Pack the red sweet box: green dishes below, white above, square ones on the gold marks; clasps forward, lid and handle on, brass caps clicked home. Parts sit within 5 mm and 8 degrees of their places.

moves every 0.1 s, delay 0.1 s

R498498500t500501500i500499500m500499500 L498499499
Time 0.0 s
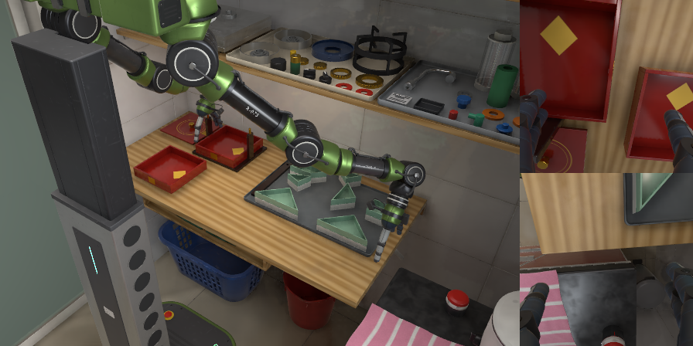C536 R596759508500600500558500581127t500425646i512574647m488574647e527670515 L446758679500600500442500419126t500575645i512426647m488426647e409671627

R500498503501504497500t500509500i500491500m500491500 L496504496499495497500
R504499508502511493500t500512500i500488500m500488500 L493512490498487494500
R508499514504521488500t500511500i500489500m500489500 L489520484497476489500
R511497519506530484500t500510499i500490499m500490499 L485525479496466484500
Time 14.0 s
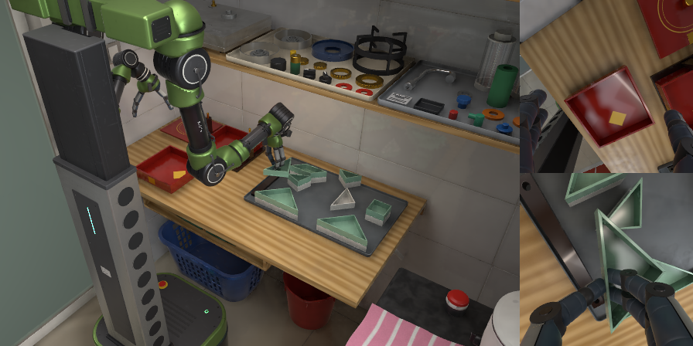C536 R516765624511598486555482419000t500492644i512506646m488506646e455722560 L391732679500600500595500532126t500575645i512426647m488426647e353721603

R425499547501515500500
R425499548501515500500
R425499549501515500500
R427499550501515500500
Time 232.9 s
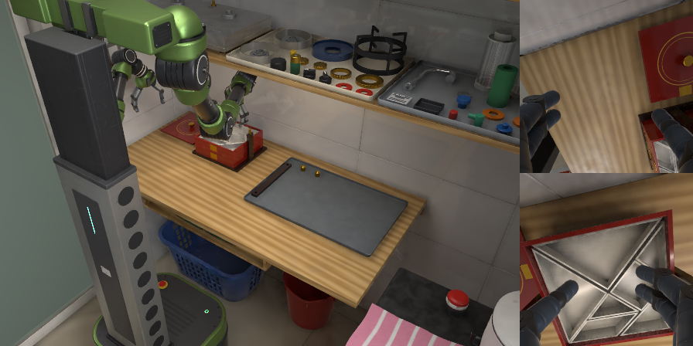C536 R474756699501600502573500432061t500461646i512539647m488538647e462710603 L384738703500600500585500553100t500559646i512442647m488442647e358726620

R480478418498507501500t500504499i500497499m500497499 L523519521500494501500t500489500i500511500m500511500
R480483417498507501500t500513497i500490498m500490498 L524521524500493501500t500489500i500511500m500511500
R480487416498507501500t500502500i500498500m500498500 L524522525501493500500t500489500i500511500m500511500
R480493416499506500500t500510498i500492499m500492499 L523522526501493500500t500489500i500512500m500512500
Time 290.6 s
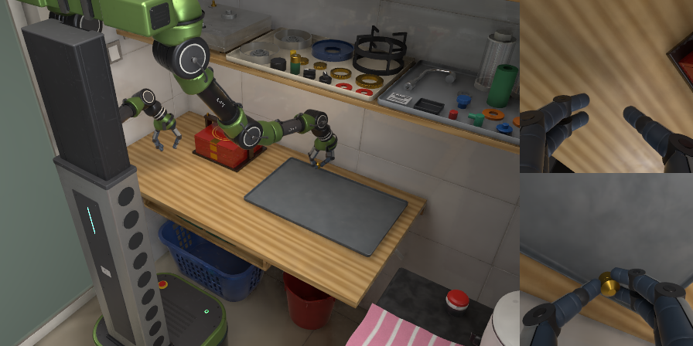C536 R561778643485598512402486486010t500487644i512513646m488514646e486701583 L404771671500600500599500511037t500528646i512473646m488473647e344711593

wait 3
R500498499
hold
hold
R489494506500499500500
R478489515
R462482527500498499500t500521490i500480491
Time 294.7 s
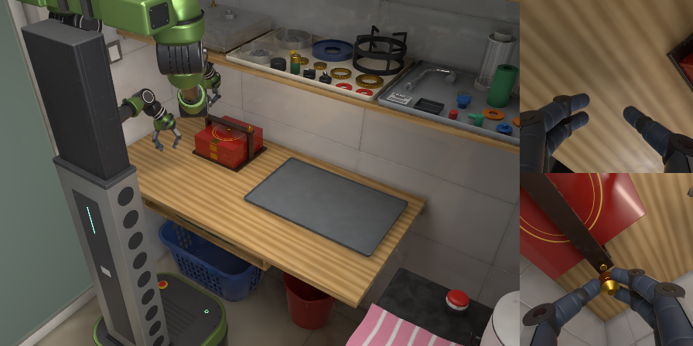C536 R445743712482598507410486459010t500487644i512513646m488514646e443691614 L403771671500600500599500511037t500528646i512473646m488473647e344711593

hold
hold
R501504498499500501500
R501509498497500502500
R501513498
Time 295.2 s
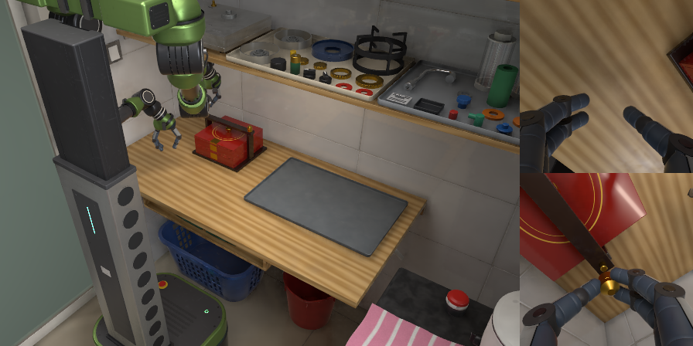C536 R445744711482598507410486459010t500487644i512513646m488514646e443691614 L403771671500600500599500511037t500528646i512473646m488473647e344711593

R501514498497500502500
R501513498
R501511499
R501510499
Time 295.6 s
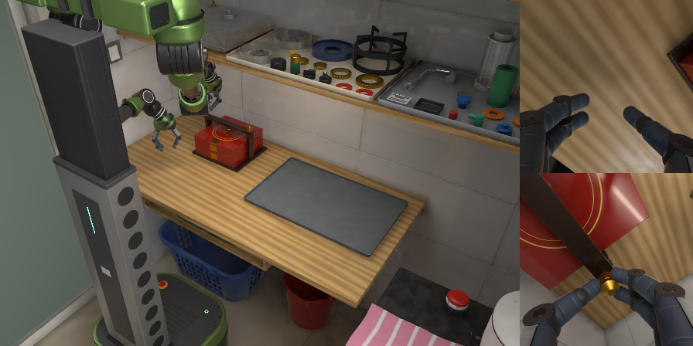C536 R445749711480598503410483460010t500487644i512513646m488514646e444690616 L403771671500600500599500511037t500528646i512473646m488473647e344711593

R500509499t500520491
R500507498
hold
hold
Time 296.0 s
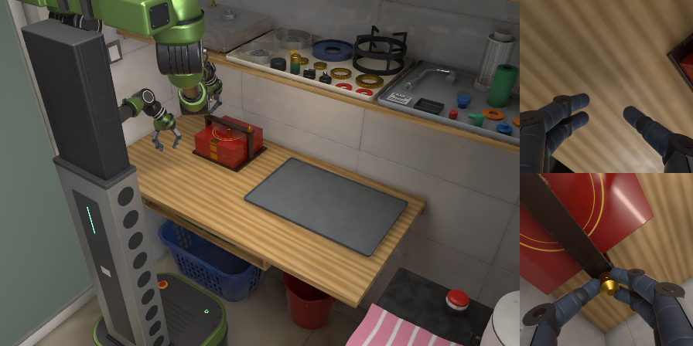C536 R445752711479598503410482460010t500486644i512512646m488513646e444690616 L403771671500600500599500511037t500528646i512473646m488473647e344711593

hold
hold
R501502499
R501506499
R501508499
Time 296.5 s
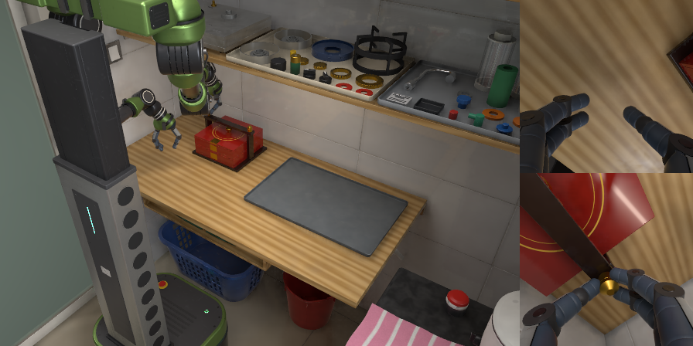C536 R445752711479598503410483460010t500486644i512512646m488513646e444690616 L403771671500600500599500511037t500528646i512473646m488473647e344711593

R501508498
R500508498
R501507498
R501501498 L501500500
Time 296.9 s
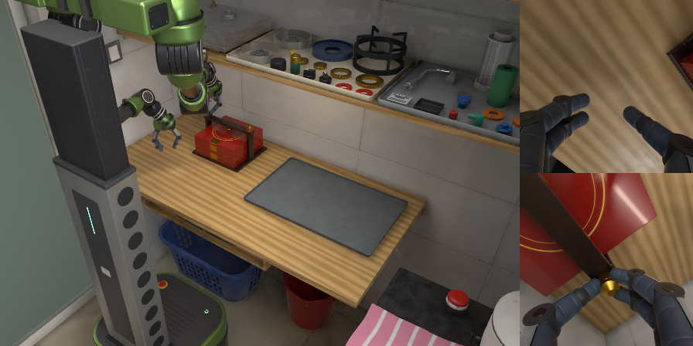C536 R445753712480598504410483460009t500487644i512512646m488514646e444689616 L403771671500600500599500511037t500528646i512473646m488473647e344711594

R501496498
R501495498
hold
hold
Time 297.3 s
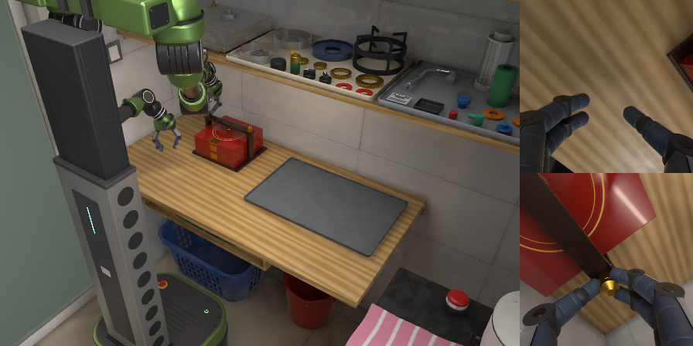C536 R445753711480598503410482460010t500487644i512512646m488514646e444690616 L403771671500600500599500511037t500528646i512473646m488473647e344711594

hold
R501496498t500516493i500485493m500484493
Rt500506498i500495498m500495498
Rt500499500i500501500m500501500
Rt500498500i500502500m500502500
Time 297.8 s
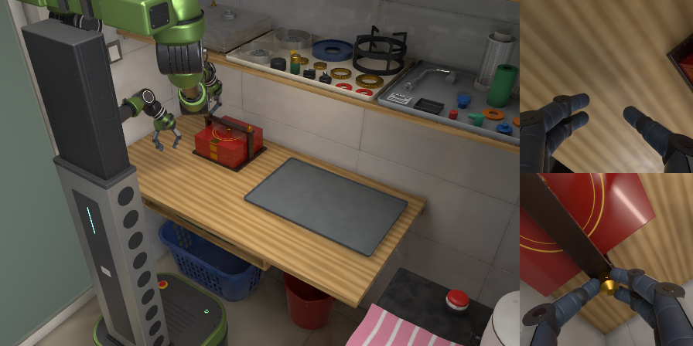C536 R445753711480598503410483460011t500486645i512513646m488514646e444690616 L403771671500600500599500511037t500528646i512473646m488473647e344711593

Rt500497500i500503500m500503500
Rt500496500i500503500m500503500
Rt500487500i500514500m500512500
Rt500481500i500520500m500522499
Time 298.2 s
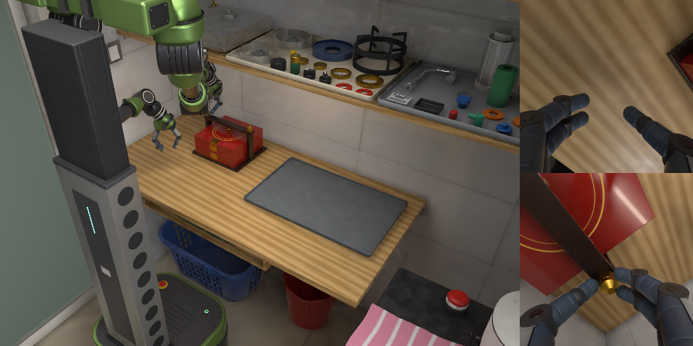C536 R445752711480598503410483460019t500482645i512517646m488519646e444690616 L403771671500600500599500511037t500528646i512473646m488473647e344711593

Ri500517500m500517500
Rt500490500m500509500
hold
hold
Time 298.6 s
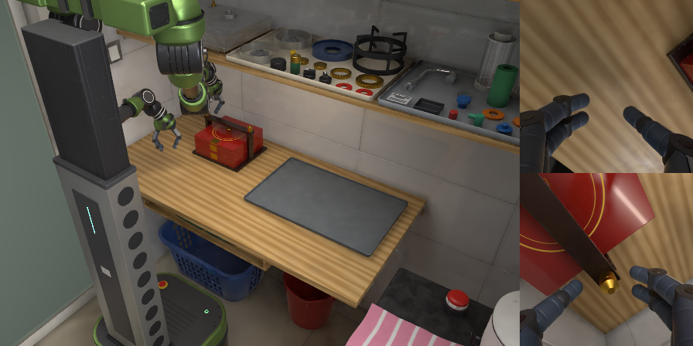C536 R445752711480598503410483460053t500465645i512534647m488536646e444690616 L403771671500600500599500511037t500528646i512473646m488473647e344711594

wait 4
R500497499
R500486499
R500475499
R500468498
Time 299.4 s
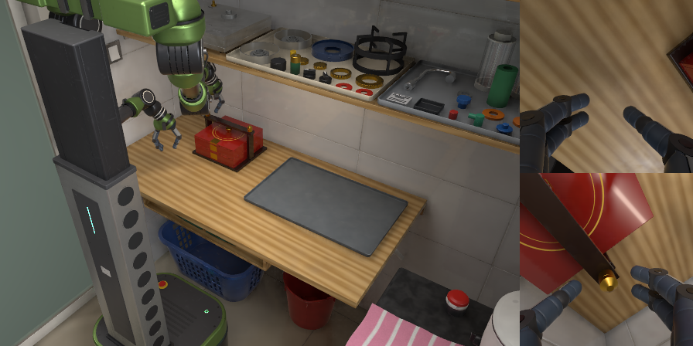C536 R445750711480598503410483460055t500464645i512535647m488536646e444690616 L403771671500600500599500511037t500528646i512473646m488473647e344711594

R500468498
R500477498
hold
hold
